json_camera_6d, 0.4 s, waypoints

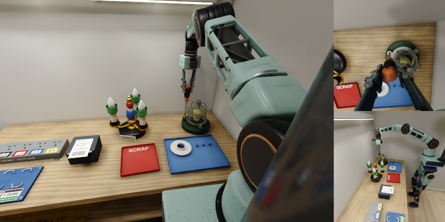R 116 -126 883, -2 86 51, 94 -16 30, 31. Base. Camera 580, 2 -86 -51
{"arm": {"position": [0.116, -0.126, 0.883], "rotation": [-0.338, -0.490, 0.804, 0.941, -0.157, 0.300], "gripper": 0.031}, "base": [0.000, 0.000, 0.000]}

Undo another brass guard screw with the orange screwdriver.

{"arm": {"position": [0.118, -0.125, 0.882], "rotation": [0.581, -0.409, 0.704, 0.814, 0.311, -0.491], "gripper": 0.000}, "base": [0.000, 0.000, 0.000]}
